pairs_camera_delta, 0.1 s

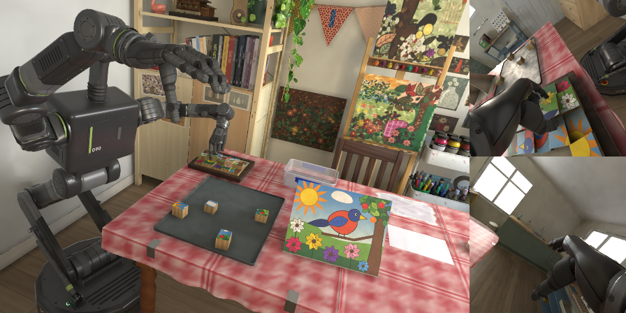R -64 -94 557, 46 89 6, 78 -36 -52, 96, tips 15 -12 123, 21 106 124, 4 106 125, -13 107 122, -28 104 102. L -105 -5 1558, -13 90 42, 21 -39 90, 31, tips 15 -15 125, 15 -78 125, 6 -45 63, -10 -43 56, -22 -42 50. Base. Camera 702, 12 -90 -41

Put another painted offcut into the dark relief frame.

R: position x=+0 y=+0 z=+0 rotation rx=+0.1 ry=+0.0 rz=-0.1 thumb thumb_x=+0 thumb_y=+0 thumb_z=+0 index index_x=+0 index_y=+0 index_z=+0 middle middle_x=+0 middle_y=+0 middle_z=+0 ring ring_x=+0 ring_y=+0 ring_z=+0 little little_x=+0 little_y=+0 little_z=+0 | L: position x=+0 y=+0 z=+0 grip=+2 thumb thumb_x=+0 thumb_y=+2 thumb_z=+0 index index_x=+0 index_y=-1 index_z=+0 middle middle_x=+0 middle_y=+1 middle_z=+6 ring ring_x=+0 ring_y=+3 ring_z=+4 little little_x=+0 little_y=+1 little_z=+3 | base forward=+0 left=+0 turn_left=+0.0
